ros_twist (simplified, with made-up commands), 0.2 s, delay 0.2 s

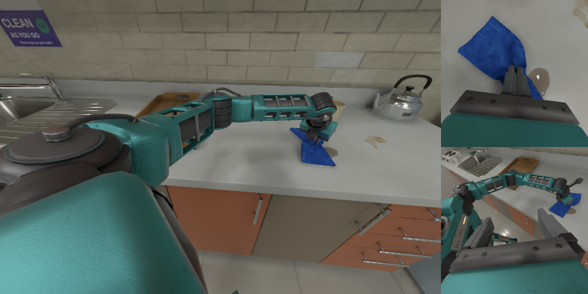R 348 -60 1229, -4 87 -49, 100 3 -4, 94. L 688 209 888, 58 2 -81, 4 -100 0, 4. Camera 94 67 1231, 50 61 -61, 77 -63 0

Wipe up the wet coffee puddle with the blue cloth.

right_twist: {linear: {x: 0.000, y: 0.000, z: 0.000}, angular: {x: 0.00, y: 0.00, z: 0.00}}
right_gripper: {position: 0.094}
left_twist: {linear: {x: 0.102, y: -0.102, z: 0.000}, angular: {x: 0.00, y: -0.02, z: -0.07}}
left_gripper: {position: 0.003}
